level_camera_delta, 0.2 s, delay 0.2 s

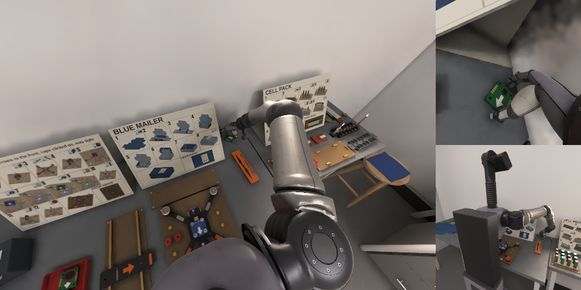R 64 660 520, -2 100 0, -91 -2 41, 67, tips 12 0 104, 20 79 105, 5 79 105, -8 34 55. Base. Head -22 55. Camera 664, 0 82 57, 100 0 0

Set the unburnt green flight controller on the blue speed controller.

R500506499500500500475t500508500i500489500m500491500r500500499 B500500500
